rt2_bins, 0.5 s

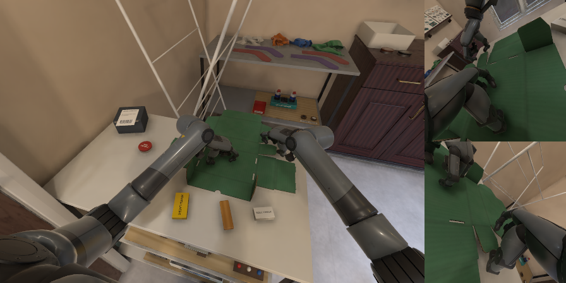R 709 -55 824, 25 6 -97, 62 76 21, 28, tips 14 15 109, 27 75 109, 6 44 75, -13 40 67. L 589 127 807, 1 -1 -100, -57 82 -1, 34, tips 18 -12 111, 27 -80 113, 6 -44 75, -13 -40 67. Base. Head 17 45. Camera 124 22 1384, 68 21 -70, 29 -96 0

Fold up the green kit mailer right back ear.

0 128 152 158 128 128 128 198 131 130 126 128 128 128 128 128 128 128 128 128 128 128 128 128 128 128 162 128 128 128 128 127 127 128 128 128 128 128 128 128 128 128 128 128
